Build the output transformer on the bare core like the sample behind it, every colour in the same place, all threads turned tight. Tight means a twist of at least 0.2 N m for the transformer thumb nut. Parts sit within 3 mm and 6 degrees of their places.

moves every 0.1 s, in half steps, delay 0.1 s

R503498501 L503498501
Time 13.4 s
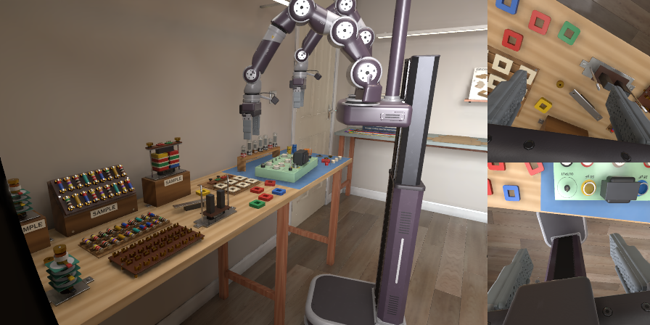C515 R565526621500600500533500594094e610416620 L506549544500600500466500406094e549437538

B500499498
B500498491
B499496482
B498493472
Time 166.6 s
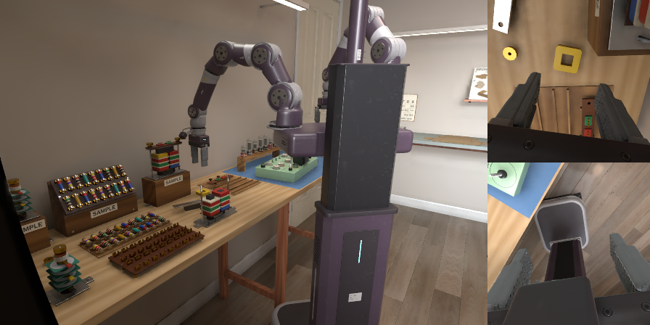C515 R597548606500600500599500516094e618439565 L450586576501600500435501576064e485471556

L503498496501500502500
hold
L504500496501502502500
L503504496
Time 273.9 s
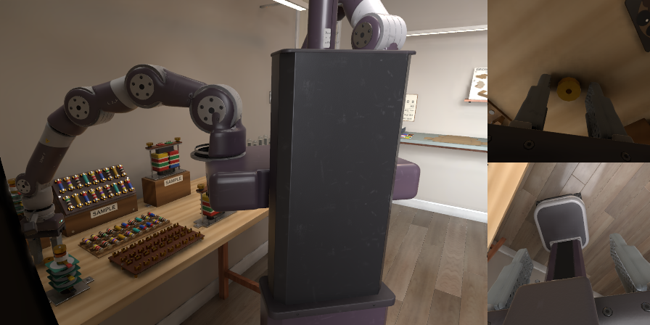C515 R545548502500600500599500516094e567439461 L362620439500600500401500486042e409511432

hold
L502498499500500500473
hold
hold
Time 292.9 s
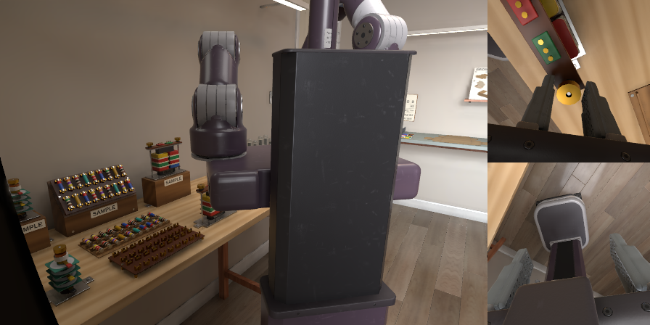C515 R546548503500600500599500516094e567439461 L484586530500600500463500593034e484473487

L502500499500392500500
L500498500500392500500
L499498498500392500500
L501498497500392500500
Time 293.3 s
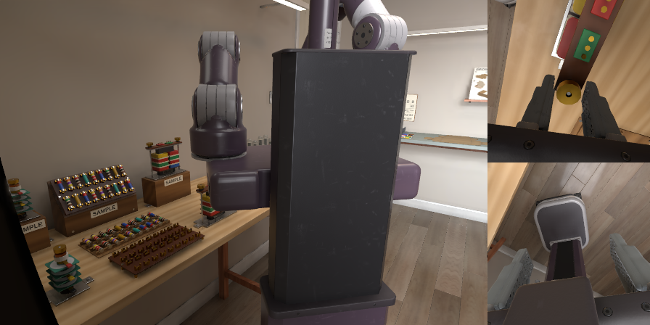C515 R546548503500600500599500516094e567439461 L484586530500600500411500545034e484473487

L501498497500394500500
L501498497502394499500
L499498498502392499500
L499498498500392500500
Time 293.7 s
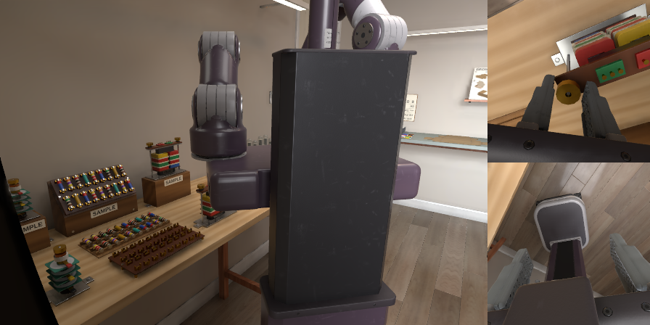C515 R546548503500600500599500516094e567439461 L484586530500600500410500457034e484473486

L502498499500392500500
L502498499500392500500
L499498498500392500500
L499498498502392499500
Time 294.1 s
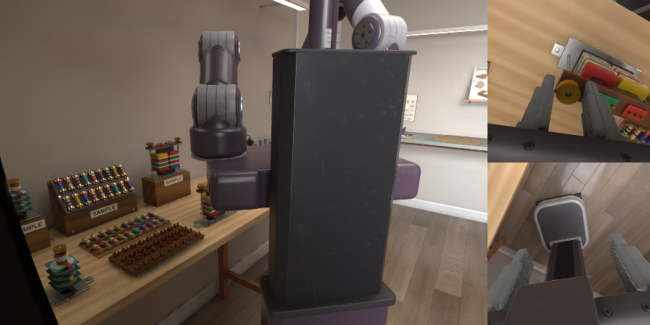C515 R546548503500600500599500516094e567439461 L484586530500600500471500404034e485473487

L501498497502392499500
L501498497500392500500
L501498497500392500500
L501498497500392500500
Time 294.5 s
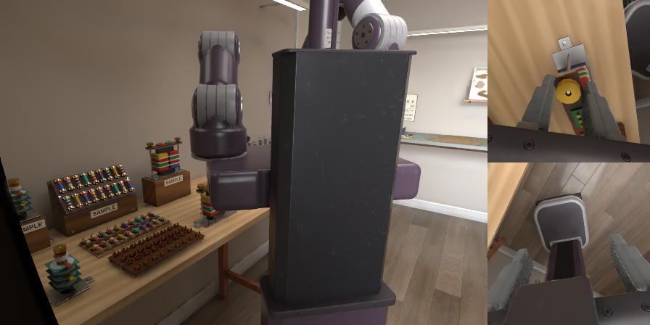C515 R546548503500600500599500516094e567439461 L484586530500600500551500414034e484473487

L499498498500392500500
L500498500500418500500
L502498499500460500500
L501500497
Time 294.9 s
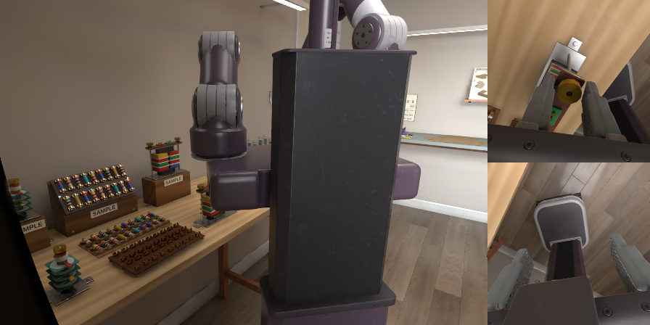C515 R546548503500600500599500516094e567439461 L484586530500600500596500471034e484473487

hold
L501498497502502499481
hold
L499498498500500500500
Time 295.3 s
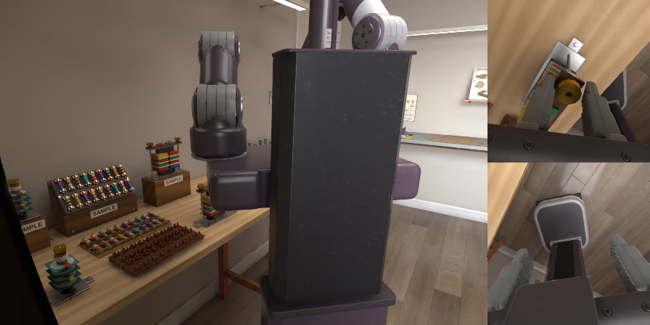C515 R546548503500600500599500516094e567439461 L484586530500600500597500475032e484473486

hold
L499498498500524500500
L499498498500568500500
L499498498500598500500
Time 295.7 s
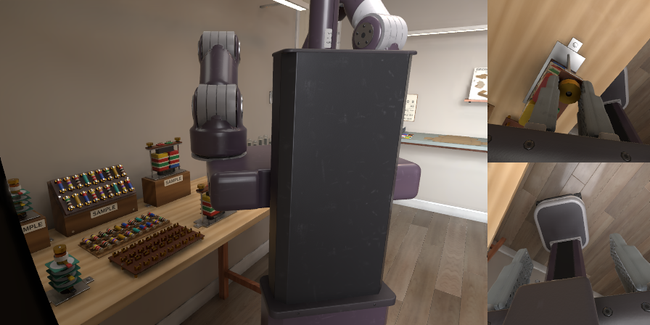C515 R546548503500600500599500516094e567439461 L484586530500600500595500468025e484473487

L499498498501608502500
L501498497501608502500
L501498497501608502500
L501498497500608500500
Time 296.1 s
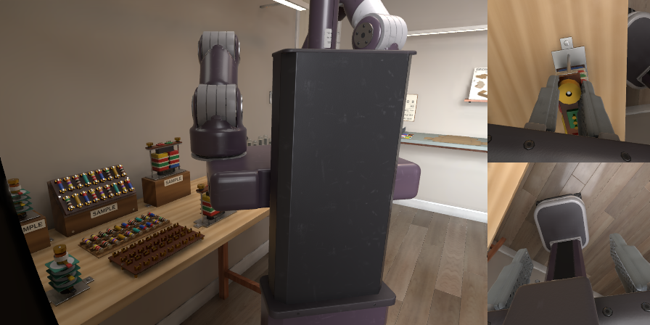C515 R546548503500600500599500516094e567439461 L484586530500600500545500411025e484473487

L501498497500608500500
L501498497500608500500
L501498497500608500500
L501498497500608500500
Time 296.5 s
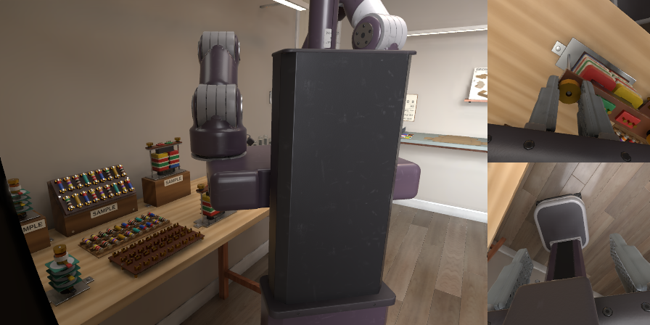C515 R546548503500600500599500516094e567439461 L484586530500600500465500406025e484473487

L501498497500608500500
L500498496500608500500
L500498496500608500500
L500498496500608500500
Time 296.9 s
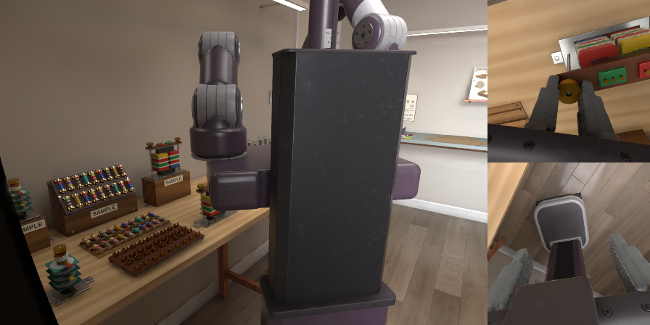C515 R546548503500600500599500516094e567439461 L484586530500600500408500462025e484473487

L500498496500608500500
L500498496500608500500
L500498496500608500500
L498498496500608500500
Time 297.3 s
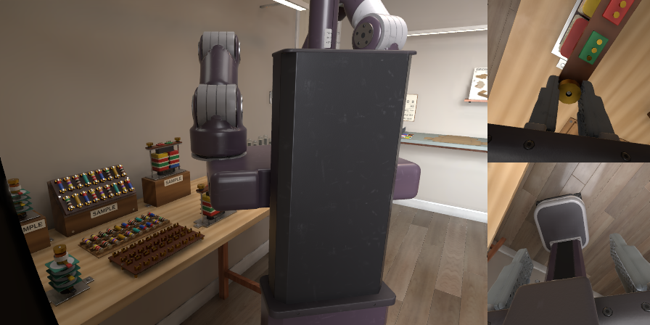C515 R546548503500600500599500516094e567439461 L484586530500600500409500542025e485473487

L498498496500608500500
L498498496500608500500
L498498496500608500500
L498498496500608500500
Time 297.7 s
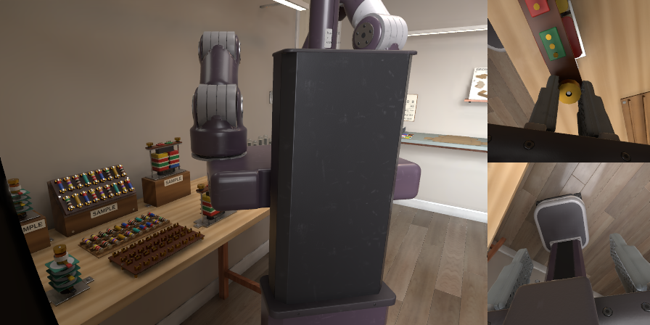C515 R546548503500600500599500516094e567439461 L484586530500600500469500595025e485473487

L498498496500608500500
L498498496500608500500
L499498498500608500500
L499498498500608500500
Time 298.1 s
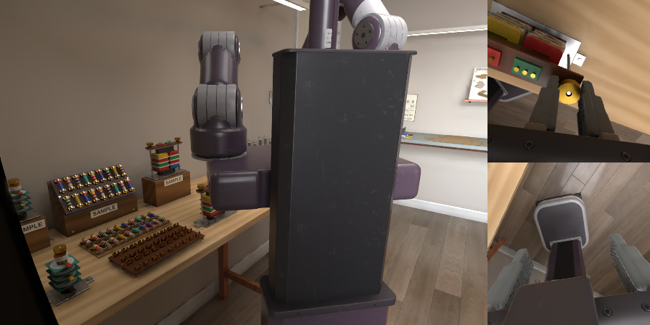C515 R546548503500600500599500516094e567439461 L484586530500600500539500592025e484473487

L499498498500606500500
L499498498500582500500
L499498498500540500500
hold
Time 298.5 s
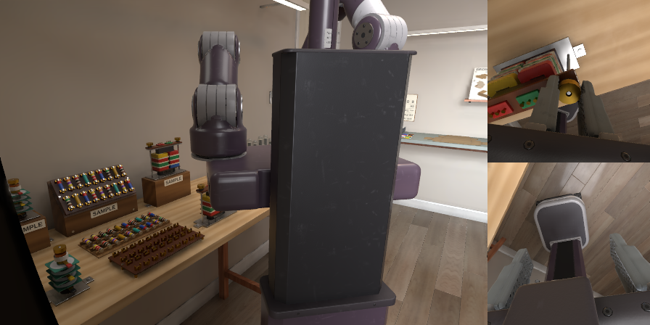C515 R546548503500600500599500516094e567439461 L484586530500600500595499532025e484473487

hold
L499498498501500502510
L499498498501500502509
hold
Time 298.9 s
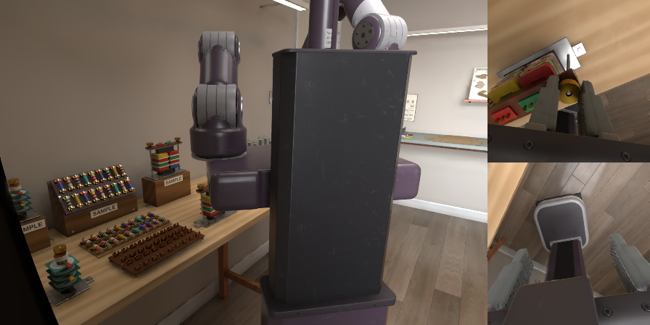C515 R546548503500600500599500516094e567439461 L484586530500600500596500527027e484473487

hold
L501498497500492500500
L500498500500454500500
L500498500500414500500
